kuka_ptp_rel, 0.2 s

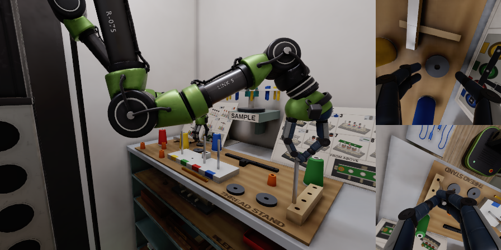R joints 36 2 114 -15 -78 -158, 424 -503 178, 1 0 -100, -50 87 -1, 0, tips 0 -4 144, 12 4 146, -12 4 145. L joints -13 28 56 -18 -48 -152, 688 110 54, 0 0 -100, 99 13 0, 66, tips 0 42 146, 12 -41 147, -12 -41 147. Torso joints 757. Base. Camera -43 -630 327, 63 75 -18, 76 -64 -1

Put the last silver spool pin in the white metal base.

R: PTP_REL {A1 -4.62, A2 -2.94, A3 4.58, A4 -1.36, A5 -0.69, A6 3.75}
L: GRIP(66.6)
